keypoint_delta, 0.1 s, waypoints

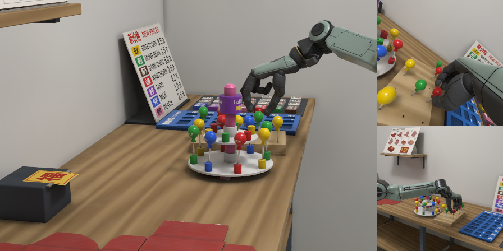R 191 373 1709, -21 97 7, -93 -22 28, 27, tips 19 33 149, 31 80 150, 8 79 150, -13 48 80. Base. Camera 1324, 0 24 97, 100 2 0

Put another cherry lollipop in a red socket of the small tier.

R500505500497499501505501498t500503500i500496500m500496500r499500500 B500500500
